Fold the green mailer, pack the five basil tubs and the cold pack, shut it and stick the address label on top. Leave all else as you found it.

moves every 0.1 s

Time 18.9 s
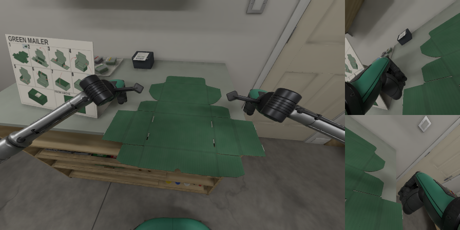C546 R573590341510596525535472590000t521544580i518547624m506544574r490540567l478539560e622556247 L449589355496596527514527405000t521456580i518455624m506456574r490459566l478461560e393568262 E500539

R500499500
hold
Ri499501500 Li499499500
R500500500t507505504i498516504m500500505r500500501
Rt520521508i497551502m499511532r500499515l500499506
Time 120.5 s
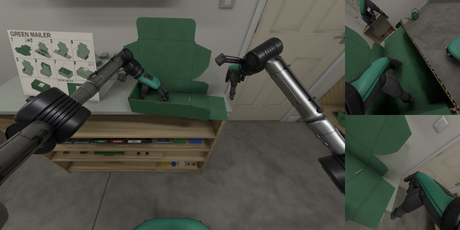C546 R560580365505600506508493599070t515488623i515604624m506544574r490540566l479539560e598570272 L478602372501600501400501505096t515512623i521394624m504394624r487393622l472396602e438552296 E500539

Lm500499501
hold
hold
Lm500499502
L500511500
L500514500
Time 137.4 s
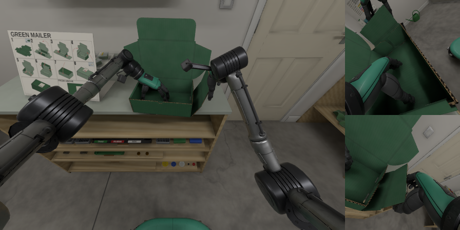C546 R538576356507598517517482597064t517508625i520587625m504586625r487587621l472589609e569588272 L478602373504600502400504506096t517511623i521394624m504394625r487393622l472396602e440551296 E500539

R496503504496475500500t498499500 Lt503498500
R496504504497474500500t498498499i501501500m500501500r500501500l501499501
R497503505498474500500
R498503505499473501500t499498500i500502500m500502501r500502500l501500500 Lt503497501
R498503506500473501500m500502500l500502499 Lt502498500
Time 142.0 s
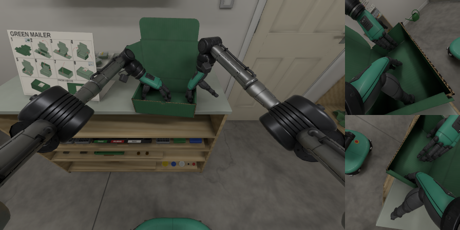C546 R534593363551585490416552517096t515488623i521607624m504609625r488609621l472603603e566555294 L480602373503600502400502506096t519507622i521394624m506388625r487393622l472396602e441551296 E500539

R514494502m499484502r499496501 L492520498t498501500m500520503
R513498501 Lt498502500m499521503
R512503502m500483502r499495501 Lm499521503
R511507502r500494501 Lt498503500m498522503
R511510502m500482502r500494502
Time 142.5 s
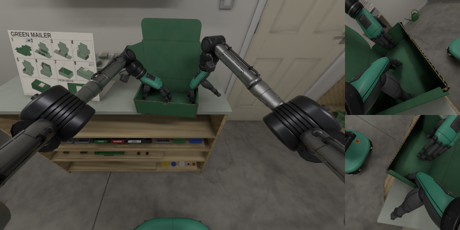C546 R536593363551586490416552517096t515488623i521607624m503609625r487609621l472603603e568555294 L480602373502600501400502507096t518505623i521394624m506389625r487393622l472396602e442550297 E500539

R512513502m500481502r500494502 Lt498503500m498523503
R512514502r500494502 Lt498504499m499524502
R512515502r500494502 Lm499524502
R513515502m501483502 Lm500524502
Lm500523502
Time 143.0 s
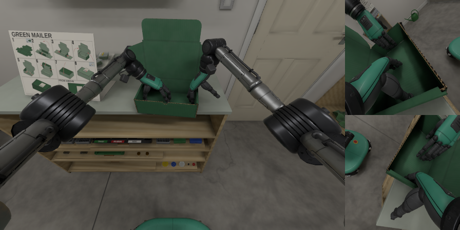C546 R536594363549587492415549517096t515488623i521604625m504606624r488606622l472603603e569556294 L480602373502600501400502507096t516504623i521394624m504392624r487393622l472396602e442550297 E500539

Lm500523502
hold
Lm500522503
hold
Rm501485503r500496501
hold
Rm501486503
Rr499497501 Lt500504499
Rm500486503 Lm500520503
R512512502
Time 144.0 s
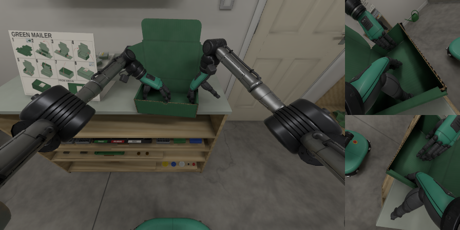C546 R536594363548587492414549518096t515488623i521604625m504606625r487606622l472603603e569556294 L480602373503600502400503507095t516505623i521394624m504395625r487393622l472396602e442551297 E500539

R509511502
R505510502r500497501 Lm501519503
R498505503m500487503
R493499504498501498500 Lm500518503
R493491503500501506500m500491502r500501500
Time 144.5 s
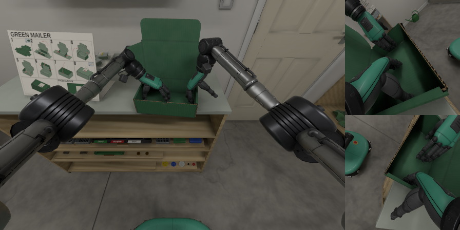C546 R532594363549587490415550518095t515488623i521596627m504599628r487604623l472603603e566555294 L480602373503600501400503507095t518506623i521394624m505396626r487393622l472396602e441551297 E500539

R495482502503502514500m501494500r500503499 Lm499517503
R499474500505505519500i499498500m500499499 Lt498502500m499516503
R503469497506509520500t500503501i500505499m500506498r500498499l500499501 Lm499515503
R507468493505514518500i501509498m500507498
R510470490502518516500t500503501i501504498m500501498l500497502 Lm499514502
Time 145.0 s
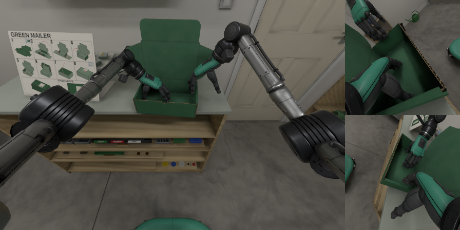C546 R533578360517598494408518535094t515490624i521598626m504600626r487603621l472602603e577561290 L479602373503600501400503507095t517505623i521394624m505396626r487393622l472396602e440551297 E500539

R512478489498521514500t500504501m500498499r500495500 Lt498503499m499514502
R514487489495523513500t500506501i500497500m500496500r500494500l500495502 Lm499513502
R515492489494524512500i500496500m500495500r500494500l500496502
R515493489493524511500t500507500i500495500m500495500r500492500l500495502
R515494488493523511500t500510500i500496500m500495500r500494500l500495502 Lm499512502
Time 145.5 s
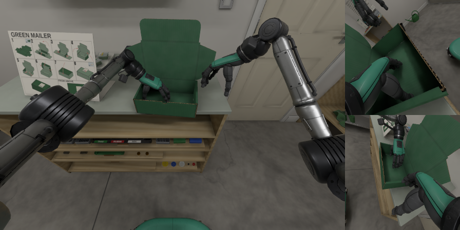C546 R539571353492599486426504567081t515497625i521593626m504594625r487595621l473595607e588568281 L479602373503600501400503507095t517505623i521394624m504396626r487393622l472396602e440551297 E500539

R515494488493523511500t500510500i500494500m500493500r500492500l500495502
R515494488493523511500t500509500l499494501e518510479 Lm499511502
R514494490493522510500t500502500i500496500m500495500r500495500 L491521500
R511496492494518508500t500502500i500496500m500495500r500495500
R506498496496512505500t500502500i500495500 Lm499510503
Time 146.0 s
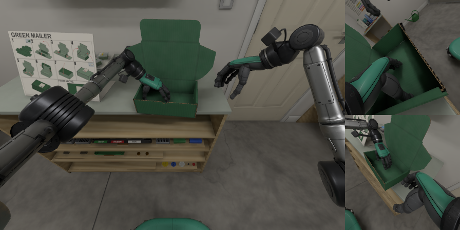C546 R546567345467593483456501590064t515508625i521587625m504586625r487586621l472586609e597574270 L479602373503600501400503507095t516505623i521394624m504395625r487393622l472396602e440551297 E500539

R502500500498506502500
Rt500502500
R499502503499500500500t500502500i500498500m500498500 Lm499509503
Rt500498500i501500500m500499500
Rt500500499i500499500
Ri500501500 Lm499509503
Lm499508503
Rt500501500
hold
Lm499507502
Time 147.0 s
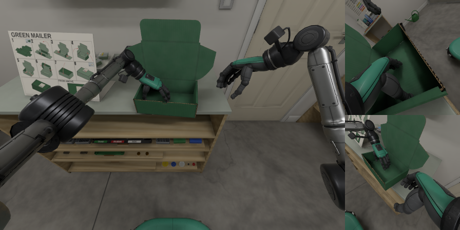C546 R547567344464592483461501592057t515511624i521583625m504582625r487584621l472586609e598575268 L479602373503600501400503507095t516505623i521394624m504395625r487393622l472396602e440551297 E500539

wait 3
Lm499506503
hold
L491521500
L490521499 B501499500
L490521498m499506502 B503497501
L490521497m499506502 B504496501
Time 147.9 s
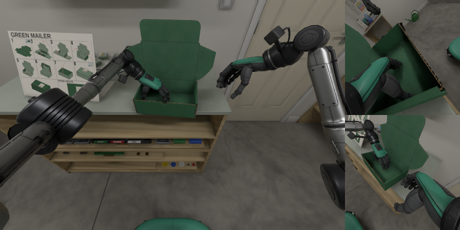C546 R547567344464592484461501592057t515511624i521583625m504582625r487584621l472586609e598575268 L479602372503600501400502507094t516504623i521394624m504394625r487393622l472396602e439552297 E500539

L489521497 B504496501
L488521496 B504495501
L488521495m499505502 B505494502
L487521495 B506493502
L487521495t500504499 B507493502
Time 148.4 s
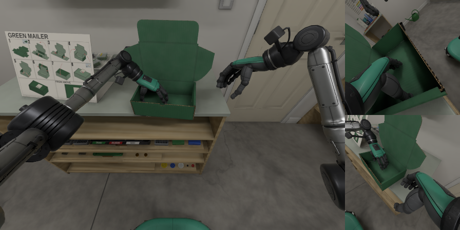C546 R547567344464592483461501592057t515511624i521583625m504582625r487584621l472586609e597575268 L476602369502600501400502507095t516504623i521394624m504394625r487393622l472396602e432556294 E500539

L486521494m499505503 B508492502
R498502504 L485521493498500503500 B508491503
L485521492 B509490503
L485521492t500505499 B510490503
L484521491 B510489503
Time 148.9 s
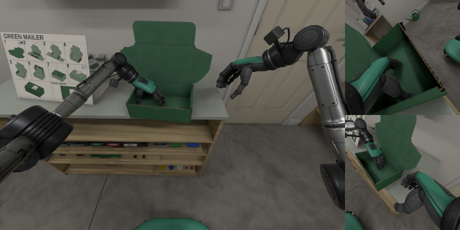C546 R547567344464592483461501592057t515511624i521583625m504582625r487584621l472586609e597575268 L473602365502600502400502508094t516503623i521394624m505394626r487393622l472396602e425560291 E500539

L484521491498500504500m498505502 B510488503
L483521491 B511488503
L484521490 B511488503
L484521490 B511488503
L483521490498500503500m497505502 B512487504
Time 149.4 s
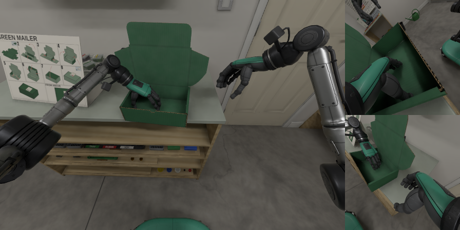C546 R547567344464592483461501592057t515511624i521583625m504582625r487584621l472586609e597575268 L468602359502600502400502509094t516503624i521394624m504394625r487393622l472396602e417563287 E500539

L483520490t501505499 B512487504
L483520490 B512487503
L483520490 B512487503
L483520490498500503500 B512487504
L484520491t501505499 B512488504
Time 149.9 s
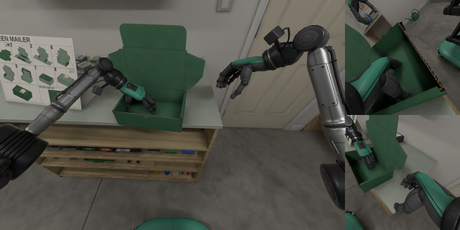C546 R547567344464592483461501592057t515511624i521583625m504582625r487584621l472586609e597575268 L463602353502600502401502511094t516503624i521394624m504393625r487393622l472396602e411565282 E500539

L484520490 B512488503
L483520491 B511487503
L483520491t501505499 B511487503
L484520491498500503500 B511488503
L485520492m496505502 B511489503
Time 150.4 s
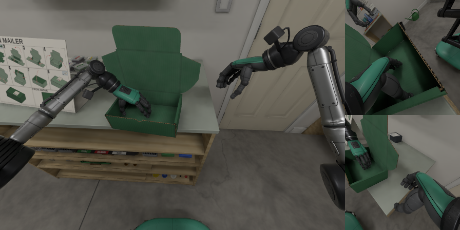C546 R547567344464592483461501592057t515511624i521583625m504582625r487584621l472586609e597575268 L458602348502600502401502512094t517503624i521394624m505394625r487393622l472396602e405567278 E500539

L485520492t501505499e489501491 B510490503
L485520492 B509490503
L485520493 B509490503
L486520494m496506503 B508491503
L487520495497499503500 B508492502
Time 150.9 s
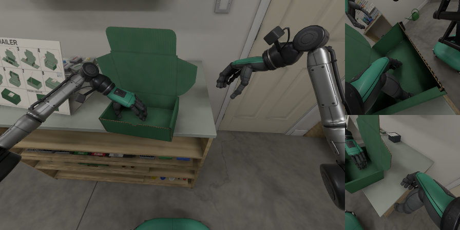C546 R547567344464592483461501592057t515511624i521583625m504582625r487584621l472586609e597575268 L454603344502600502401501513094t516503624i521394624m505393625r487393622l472396602e400566274 E500539

L487520495t502506499 B507492502
L488520495498499503500 B506493502
L489520496 B505494502
L490520497 B505495501
L490520498498499503500m496506502 B504495501
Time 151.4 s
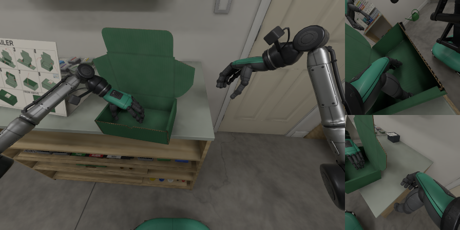C546 R547567344464592483461501592057t515511624i521583625m504582625r487584621l472586609e597575268 L452603341502600501401502514094t517503624i521394624m505393625r487393622l472396602e398566272 E500539

L491520498 B503496501
L492520499 B502498501
L493520500 B502499500
Lt502505499m495506502
L493520501
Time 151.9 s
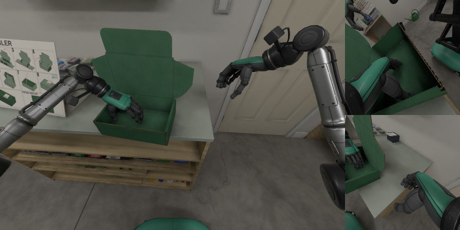C546 R547567344464592483461501592057t515511624i521583625m504582625r487584621l472586609e597575268 L451603340502600501401502514094t517503624i521394624m504393625r487393622l472396602e397566271 E500539

L494519501
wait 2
L494519502
L494518502
L495516502
L497515503
L502514504498497503500m496507502
L509514506499496503500
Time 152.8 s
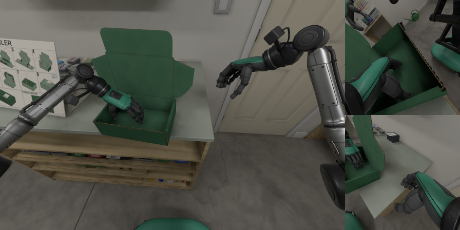C546 R547567344464592483461502592057t515511624i521583625m504582625r487584621l472586609e598575268 L452603340502600501401502514095t517505623i521394624m504394625r487393622l472396602e398566271 E500539

L517514507499495503500
L523514508499494504500m494503503
L526514509499494505500m494498502
L527514509499494505500t498501501m494491502
L528515509499494505500t497503501m494485502
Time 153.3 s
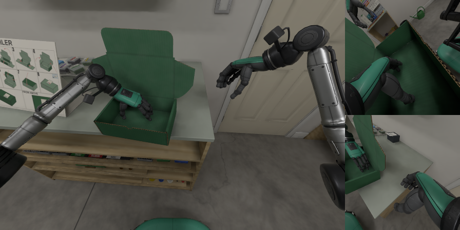C546 R547567344464592483461502592057t515511624i521583625m504582625r487584621l472586609e598575268 L463603344503600501400503506090t518509623i521394624m503413625r487393622l472396602e403568275 E500539

L529514509499494504500t497503500m495480501
L529514508499494504500t498502500m496476501
L529514507499495504500m496472500
L529514507499495504500m496468498
L528514507498496504500m497467497
